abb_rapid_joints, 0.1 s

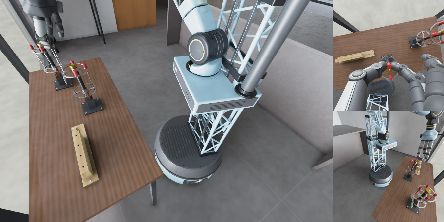R joints 66 45 91 107 122 -67 -53, 708 -69 1136, 28 -2 -96, 4 -100 4, 8, tips 0 -16 175, 30 96 176, 0 16 178, -30 95 176. Torso joints 472. Base. Camera 396 605 1422, -18 -64 -75, -98 21 5
MoveAbsJ [66.4,45.5,90.7,106.8,121.7,-66.5,-53.0], vmax, fine, tool0;
g_MoveTo 8.4;
Set_thumb [0.0,-15.7,175.2];
Set_index [30.3,95.5,176.1];
Set_middle [0.0,16.1,177.5];
Set_ring [-30.3,94.7,176.1];
Set_torso [471.6];
Set_base [0.0,0.0,0.0];

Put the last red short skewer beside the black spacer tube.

MoveAbsJ [65.7,46.6,88.4,109.3,119.3,-63.8,-51.1], vmax, fine, tool0;
g_MoveTo 0.0;
Set_thumb [0.0,-7.7,172.0];
Set_index [30.3,95.4,176.1];
Set_middle [0.0,2.0,172.0];
Set_ring [-30.3,94.5,176.2];
Set_base [-0.1,0.0,0.0];
